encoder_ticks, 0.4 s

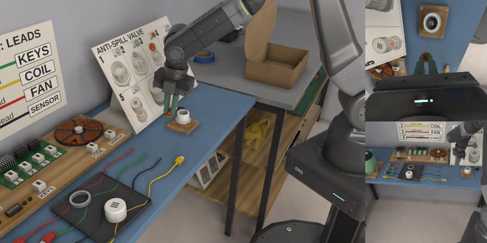R joints 44 39 88 -2 44 -75, 389 -412 106, 8 -11 -99, -54 83 -14, 11. Torso joints 442. Camera 894 355 644, -49 -68 -54, -82 58 1
2544,2497,3053,2023,2553,1190,11,442

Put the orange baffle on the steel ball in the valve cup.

2642,2474,3100,2046,2502,1032,0,442
